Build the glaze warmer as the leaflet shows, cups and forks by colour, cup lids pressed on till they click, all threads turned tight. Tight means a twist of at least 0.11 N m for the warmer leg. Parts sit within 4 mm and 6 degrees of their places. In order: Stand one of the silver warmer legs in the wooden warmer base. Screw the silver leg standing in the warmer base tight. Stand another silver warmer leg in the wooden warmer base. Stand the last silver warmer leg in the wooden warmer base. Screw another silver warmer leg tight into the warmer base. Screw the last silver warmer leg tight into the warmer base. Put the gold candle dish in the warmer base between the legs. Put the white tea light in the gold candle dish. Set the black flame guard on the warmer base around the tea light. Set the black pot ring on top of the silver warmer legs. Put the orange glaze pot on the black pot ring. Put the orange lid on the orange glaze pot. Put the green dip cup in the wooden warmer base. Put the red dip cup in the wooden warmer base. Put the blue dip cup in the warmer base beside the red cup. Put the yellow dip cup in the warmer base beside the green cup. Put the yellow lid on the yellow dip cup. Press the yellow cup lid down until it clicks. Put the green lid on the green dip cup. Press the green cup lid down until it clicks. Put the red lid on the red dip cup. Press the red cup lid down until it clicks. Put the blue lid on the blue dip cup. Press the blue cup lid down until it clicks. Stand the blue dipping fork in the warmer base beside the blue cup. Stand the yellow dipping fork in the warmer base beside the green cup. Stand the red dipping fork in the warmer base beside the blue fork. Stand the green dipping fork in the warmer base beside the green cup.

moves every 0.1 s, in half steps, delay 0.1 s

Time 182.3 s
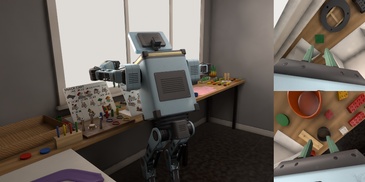C513 R585618749500600500599500515047e656560718 L448599729500600500597500476036e415554660

L515540527500464500500
L515538527501464498503e517512522
L514538529500464500500
L516538530500466500500
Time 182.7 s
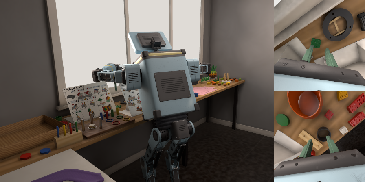C513 R585618749500600500599500515047e656560718 L451608735500600500600500504039e419558665

L517540528500466500500
L515538527500464500500
L515538527502464501500
L515538527502466501503
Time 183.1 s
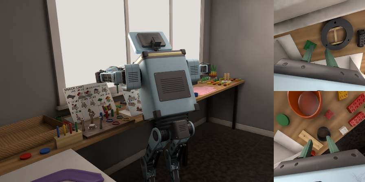C513 R585618749500600500599500515047e656560718 L454617741500600499595500531039e424562670

L512534524500468500500
L510526519500476500500
L508518514500484500500
L502508507
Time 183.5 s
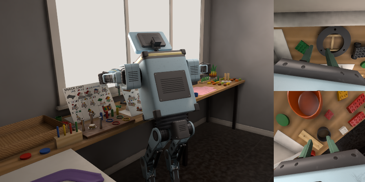C513 R585618749500600500599500515047e656560718 L457624746500600500587501550042e429566674

hold
hold
hold
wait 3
L500516500
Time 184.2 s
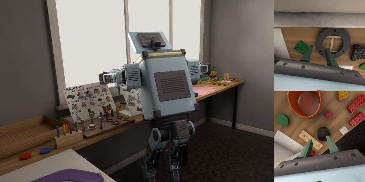C513 R585618749500600500599500515047e656560718 L457624747500600500586500552042e430567675

L501534498501498498500
L501556498e503520497
L500566500
L503562499
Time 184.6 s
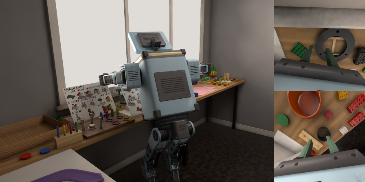C513 R585617749500600500599500515047e656560718 L457633746500600500585500552042e430570674

L501554498
L500538500
L502526501
L502514501
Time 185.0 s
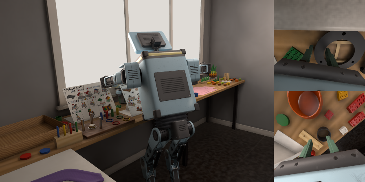C513 R585618749500600500599500515047e656560718 L457644746500600500585500552042e432575674

hold
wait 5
L500500500500500500482
hold
hold
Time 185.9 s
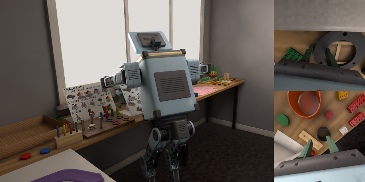C513 R585618749500600500599500515047e656560718 L457645746500600500585500552040e433576674

hold
hold
hold
R511514494500508500521 L500480500
R520526488500514500540 L500454500500502500500
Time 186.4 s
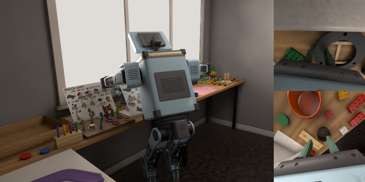C513 R585618749500600500599500514047e656560718 L457644746500600500585500552033e433576674

R523530485500516500500 L500422500503504499500
R522528487500516500500 L499402497501506498500e480450496
R514516492 L497392497501506498500e483444500
R503506497 L497392492500506500500e484446496
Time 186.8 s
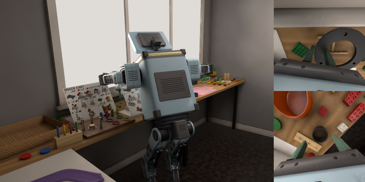C513 R590624746500600500600500502087e660561714 L457627746500600500587500549033e430569674

L492396477500508500500e476450484
L484400459500508500500e464456471
L475418437501508498500e450466453
L467438419499510497500e444476440
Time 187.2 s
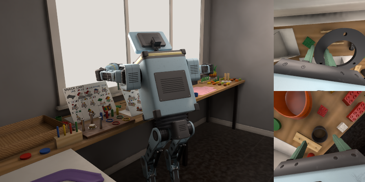C513 R590625746500600500600500502087e660561714 L455605739500600501590500544033e424558671

L463460408498508499500e441486426
L461480401500506500500e442496417
L458494398500506500500e445502410
L459498396499506497500e448502401
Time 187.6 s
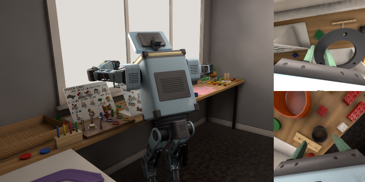C513 R590624746500600500600500502087e660561714 L447597719499600501592500538033e412554655

L459502396499506497500
L459504396499508497500
L461510397500508500500
L462518399500508500500
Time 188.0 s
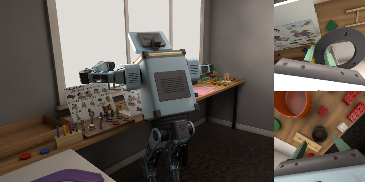C513 R590624746500600500600500502087e660561714 L438598697500600501594500533033e402555633

L466534410499508497500
L471548425499506497500
L481550454
L493542480501502498500
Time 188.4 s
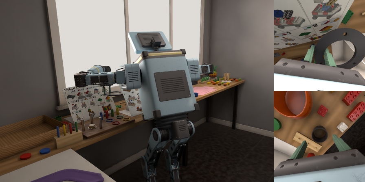C513 R590624746500600500600500502087e660561714 L431606678500600500596500528033e399557610

L498524495
L501506498500502500500
hold
hold
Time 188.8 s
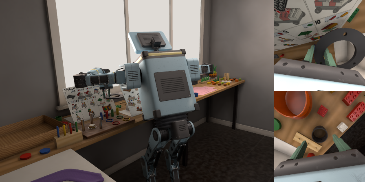C513 R590624746500600500600500502087e660561714 L430610677499600500596500526033e399558606

R502520501 L500498500
R503540499
R503554499 L500498500499500497500
R501558498
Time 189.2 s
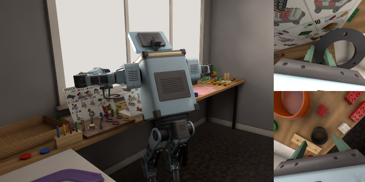C513 R590630746500600500600500502087e660563714 L430610677500600500596500526033e399558606

R501548498 L500498500501500498500
R500532500
R500516500
hold
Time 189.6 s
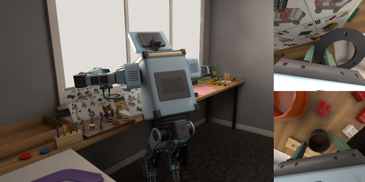C513 R590639746500600500600500502087e659566714 L430610677500600500596500526033e399558606

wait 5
R500500500500500500476
hold
hold
hold
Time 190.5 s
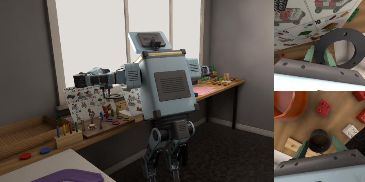C513 R590639746500600500600500502069e659566714 L430610677500600500596500526033e399558606

hold
hold
R500500500500500500496
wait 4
R497480497500498500500 L493482497
R492458493500492500500 L481460493
R480442486499484502500 L470438488
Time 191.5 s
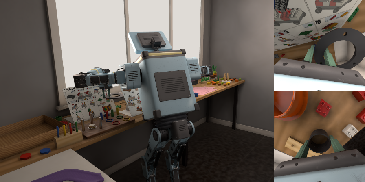C513 R590638745500600500600500503066e659566714 L429609677500600500596500526033e399558606

R469432480500478500500 L461422485
R462430477500472500500 L455410484
R458430475500466500500e481478522 L455408483
R455428472500462500500e475476527 L457412483
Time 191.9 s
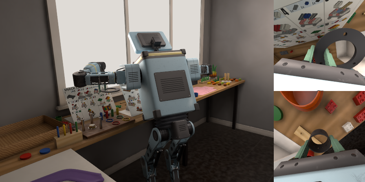C513 R584624741500600500598500519066e657563716 L421593673501600500596499526033e399554601

R451422466500462500500e467476530 L459418484
R449422465500464500500e462476532 L468436488
R450426468500466500500e455474534 L479456492
R461442474497474501500 L491478496
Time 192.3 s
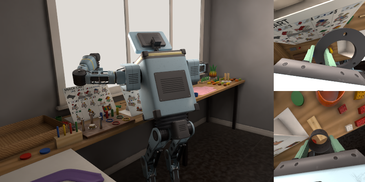C513 R574607734500600501589500546066e651557723 L413576670501600500596499526033e400551600

R474460484497484501500
R488480493500492500500 L500498500
hold
hold
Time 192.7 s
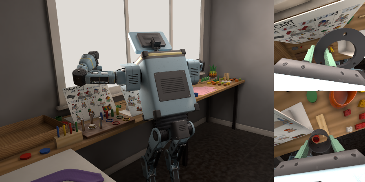C513 R568598730500600500581500558066e645554727 L411573669501600500596499527033e400551601

hold
B499501501
B498503502
B495507504
B493511506
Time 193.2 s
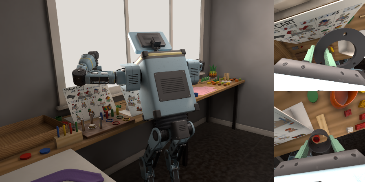C513 R567598730500600500581500558066e644554727 L411573668500600500596500527033e399551600

B490514508
B488517510
B486520512
B484523514
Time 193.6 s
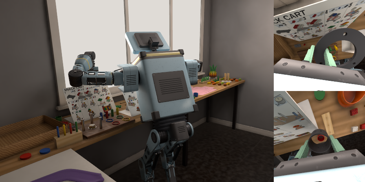C513 R559598723500600500580500561066e637554723 L405573658501600500596500530033e396551590

B481525516
B480528517
B478530519
B477532520
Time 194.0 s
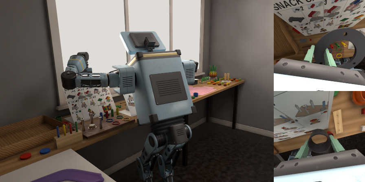C513 R546598712500600500576500565066e625554716 L396573638500600500594500534033e390551572

B476534521
B474535521
B473536522
B473537523
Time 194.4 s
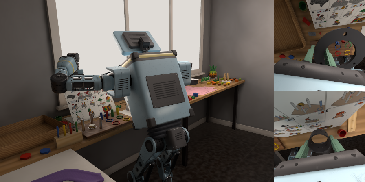C513 R530598696500600500572500569066e609554705 L385573613501600500592499540033e384551546

B473538523
B473538523
B472538523
B472537523
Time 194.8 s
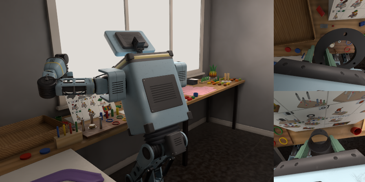C513 R514598677500600500567500574066e592554692 L375573584501600500588499547033e378551518

B474536522
B475535522
B476534521
B477532520
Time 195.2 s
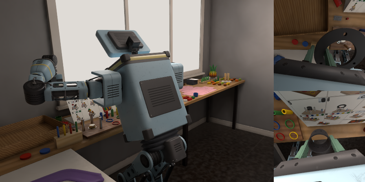C513 R500598658500600500562500579066e576554678 L367573555501600500585499553033e375551489

B478530519
L502498501 B479528517
R502500501 B481526515
B484523514
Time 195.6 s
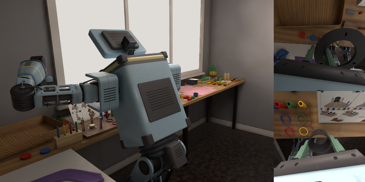C513 R489598641500600500557500582066e564554665 L362573532501600500582499557033e374551465

B486520512
B488517510
B490514509
B493510507
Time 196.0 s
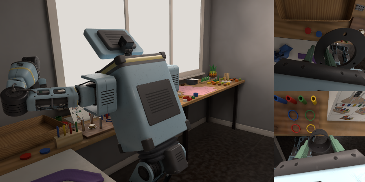C513 R483598631500600500554500584066e556554657 L360573517501600500580499560033e374551450

B495507504
hold
hold
hold
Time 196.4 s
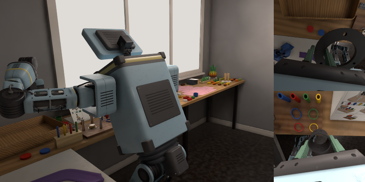C513 R481598627500600500553500585066e554554653 L359573512501600500579499561033e375551444

hold
hold
R497500497
R483502489500498500500
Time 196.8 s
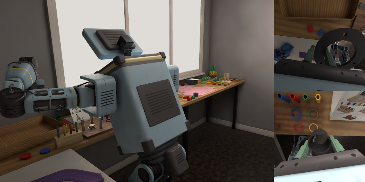C513 R481598628500600500553500585066e554554654 L359573512501600500579499561033e374551444

R464506477500496500500
R438510464500494500500
R419514451500492500500
R409516445500490500500
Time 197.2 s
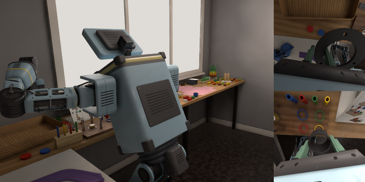C513 R471600622500600500550500586066e543555655 L360573512500600500579500561033e374551444

R408516443499490501500e388502488
R408514443499490501500
R405514443500490503500
R406516442500490500500
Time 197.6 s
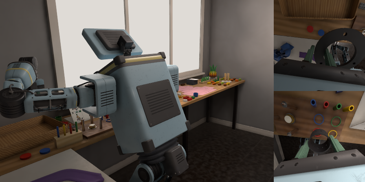C513 R451603609500600500544500590066e518556652 L360573512500600500579500561033e374551444

R408516443500488500500
R409518445500488503500
R409524445500488503500
R414532449499488501500
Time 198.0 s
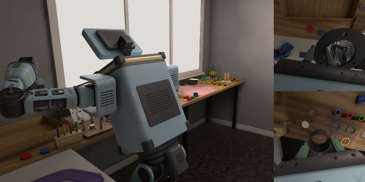C513 R430607596500600500536500593066e496558643 L359573512500600500579500561033e374551444

R422538454500490500500
R447540469501492501500
R474536484
R491522497499498501500
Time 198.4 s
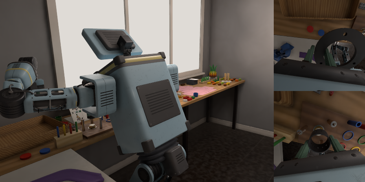C513 R416615588500600501529499596066e481562631 L359573512501600500579499561033e374551444

hold
R500500500
hold
hold
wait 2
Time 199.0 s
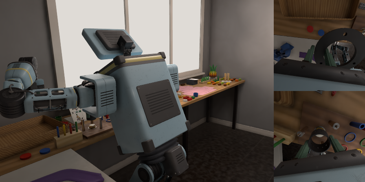C513 R415617588500600500529500596066e480563630 L359573512501600500579499561033e374551444

R501516501
R501534501
R501544499
R500542500
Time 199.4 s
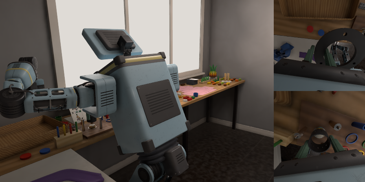C513 R415622588500600500529500596066e480565630 L359573512501600500579499561033e374551444

R500532500
R500522500
R500518500
R501522499
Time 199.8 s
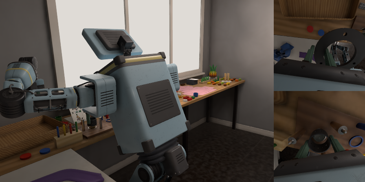C513 R415629588500600500529500596066e481569629 L359573512501600500579499561033e374551444

R501526499
R500526500
R500516500
R500506500
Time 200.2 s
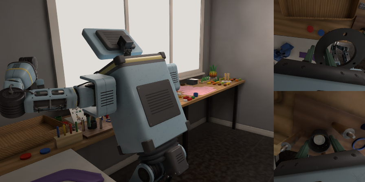C513 R415634588500600500529500596066e481572629 L359573512501600500579499561033e374551444

hold
hold
R500502500500500500510
hold
hold
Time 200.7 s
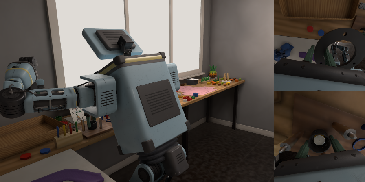C513 R415634588500600500529500596070e481572628 L360573512501600500579499561033e374551444

hold
hold
hold
R500480500 L509506517501504499500
R504460504 L519514535501508499500
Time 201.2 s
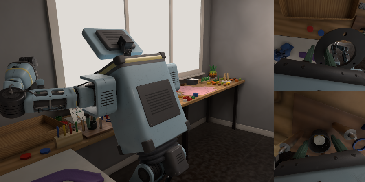C513 R415634588500600500529500596076e481572628 L360573513501600500579499561033e374551444

R520450522500506500500 L530524559500514500500
R541450541500512500500 L539532575500518500500
R558464558500520500500 L546536585501522499500
R570478569500528500500 L548538586501522499500
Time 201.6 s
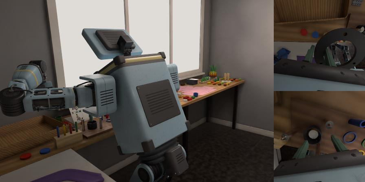C513 R421624594500600500535500594076e485567634 L367580526500600500586500551033e370552453

R576488571499528499500 L546538588501522499500e477508580
R576492571499526499500e588488550 L546536588501522499500e481506584
R574494573500524500500 L546536588501522499500
R574494573500524500500 L545536586501520499500
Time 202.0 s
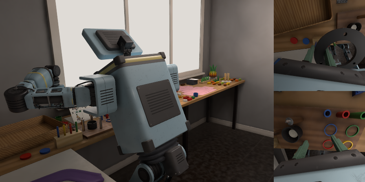C513 R438621609500600500553500585076e503565646 L377588546500600500593500536033e365554470

R577498573501522499500 L546540588501522499500
R576496574501522499500 L546538588501522499500
R574494573500522500500 L545536586501522499500
R574494573499522499500 L545536586501520499500e514512590
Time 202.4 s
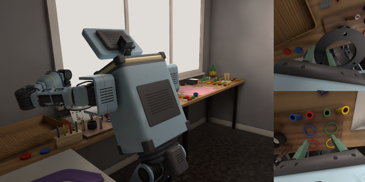C513 R454620626499600500567500574076e524564653 L387597565500600500598500520033e364558491

R577496573500522497500 L545536584501520499500e519510590
R577496573501522499500 L542532578501520499500e522512581
R574494573500524500500 L531526560501516499500
R573494572500522500500 L521516539503510500500
